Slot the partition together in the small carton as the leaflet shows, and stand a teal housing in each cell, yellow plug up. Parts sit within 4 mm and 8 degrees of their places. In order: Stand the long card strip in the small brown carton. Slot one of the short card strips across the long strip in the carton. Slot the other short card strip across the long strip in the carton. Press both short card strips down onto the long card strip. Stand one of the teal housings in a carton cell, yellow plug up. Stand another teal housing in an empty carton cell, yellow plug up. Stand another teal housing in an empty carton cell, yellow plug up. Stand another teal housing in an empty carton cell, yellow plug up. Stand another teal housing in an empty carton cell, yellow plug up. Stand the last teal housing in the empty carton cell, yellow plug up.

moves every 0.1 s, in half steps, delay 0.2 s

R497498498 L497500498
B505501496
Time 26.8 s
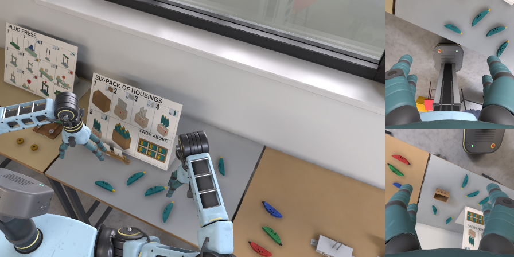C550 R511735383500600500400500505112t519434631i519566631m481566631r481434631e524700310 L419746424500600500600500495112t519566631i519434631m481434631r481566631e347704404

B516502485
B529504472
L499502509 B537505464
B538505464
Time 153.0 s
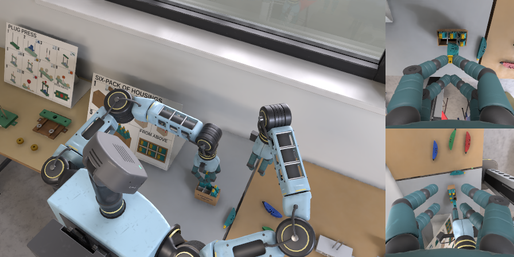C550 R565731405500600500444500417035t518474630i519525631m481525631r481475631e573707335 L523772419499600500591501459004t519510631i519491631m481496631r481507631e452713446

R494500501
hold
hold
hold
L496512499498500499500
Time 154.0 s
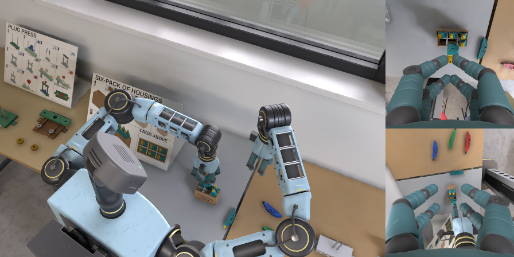C550 R564731405500600500444500417035t518474630i519525631m481525631r481475631e573707335 L523775419500600500591500459004t519510631i519491631m481496631r481507631e452715447

L497560498
L496560499
L496558499
L496556499
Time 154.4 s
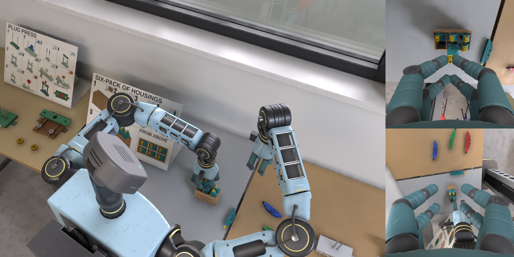C550 R565731405500600500444500417035t518474630i519525631m481525631r481475631e573707335 L523785419500600499591500460004t519510631i519491631m481496631r481507631e453719448

L497546498
L498536499
L497520501
L497510501
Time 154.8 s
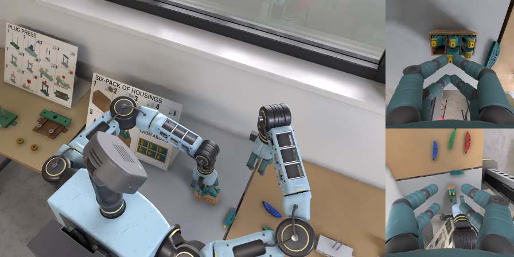C550 R565731405500600500444500417035t518474630i519525631m481525631r481475631e573707335 L523795419500600499591500459004t519510631i519491631m481496631r481507631e453724448

hold
hold
hold
L497492498t500495498i500509496m500509496r500491496
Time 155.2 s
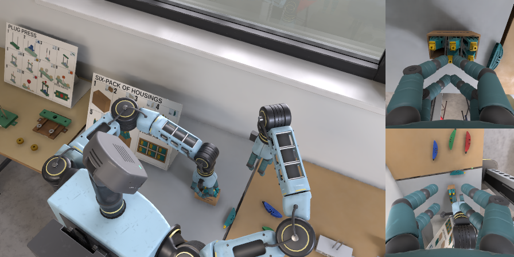C550 R564731405500600500444500417035t518474630i519525631m481525631r481475631e573707335 L523797419500600499591499460003t519510631i519491631m481496631r481507631e454725448

L498484499t500498500i500503499m500503499r500497499
L498468499t500501500i500499500m500499500r500501500
L499454497501500498500t500503500i500497500m500497500r500503500
L511444491508504488500t500505500i500495500m500495500r500505500
L527442482518510476500t500509500i500491500m500488500r500509500
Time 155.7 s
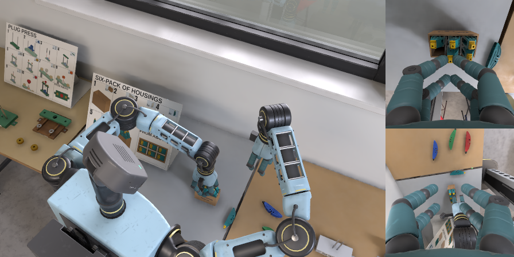C550 R565731405500600500444500417035t518474630i519525631m481525631r481475631e573707335 L523794419500600499591499460006t519512631i519489631m481494631r481508631e454724448

L551456466534518460500t500506500i500493500r500509500
L571472454545524446500t500503500m500491500
L584492445552528439500
L591504442557528435500
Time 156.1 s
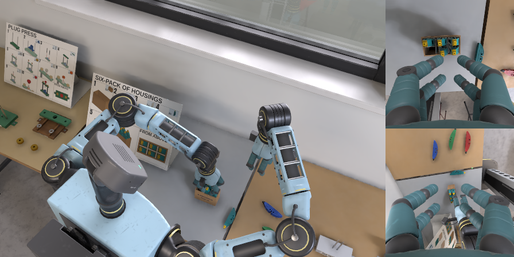C550 R564731405500600500444500417035t518474630i519525631m481525631r481475631e573707335 L529786416515598510588492454021t519519631i519482631m481484631r481516631e454718446

L588522443560526439500
L580538447556524444500e568530425
L555550460541518460500e554560451
L531552475524512475500e532570480
